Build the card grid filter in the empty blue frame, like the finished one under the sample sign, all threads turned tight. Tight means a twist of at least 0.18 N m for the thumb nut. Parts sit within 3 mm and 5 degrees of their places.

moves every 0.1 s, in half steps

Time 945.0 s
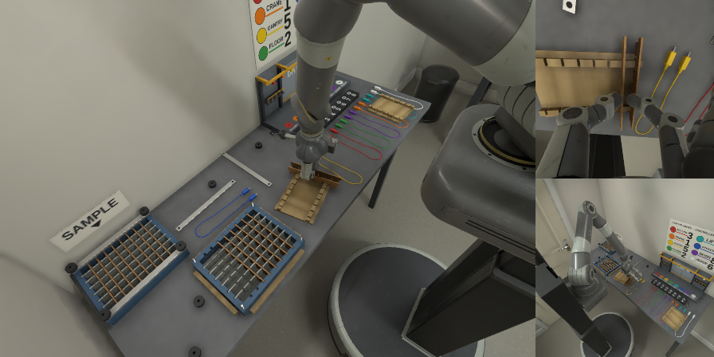C550 R525673399508599513547485587006t500484676i530625657m500513678r470623658e527518343

R498512500
R500518502e490516503
R500520500e490516507
R498518498
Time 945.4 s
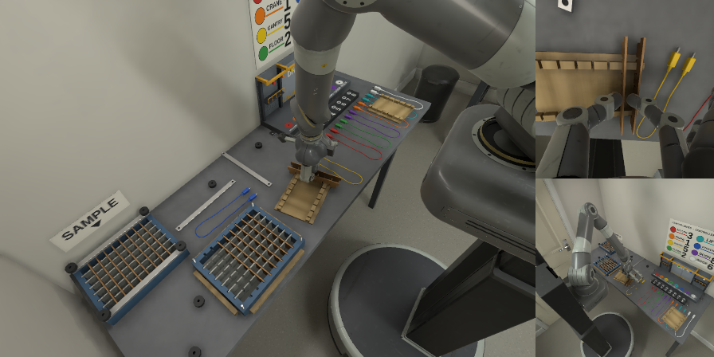C550 R525676399508599513547484587006t500484676i530625657m500513678r470623658e526521344

R498514500
R500508500
hold
Rm500502501
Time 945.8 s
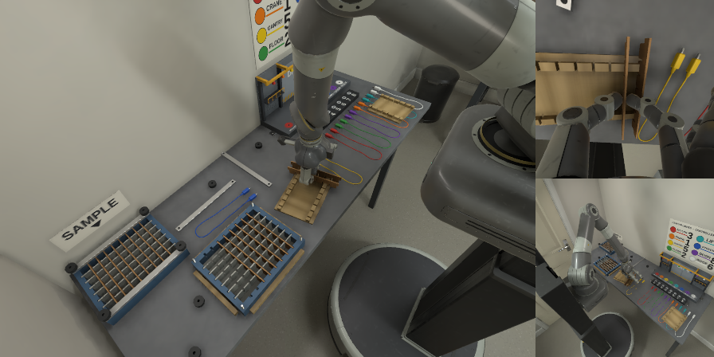C550 R525678399508599514547484587004t500484676i530625657m500512677r470623658e525522345

hold
Rt500501500m500501501
Rt500505500m500497501
hold
Rt500505500m500501500
Rt500502499i500499501m500495498r500501499
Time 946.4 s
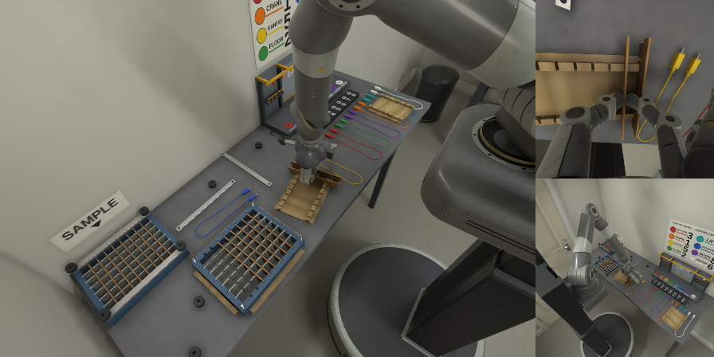C550 R525678399508599514547484587000t500487676i530625657m500511678r470623658e525522345

Rt500507496i500494505m500487494r500498502
R500500502t500511494i500493506m500479490r500494505
R500492502t500513494i500492506m500479490r500491507
R500482500i500492506r500491507
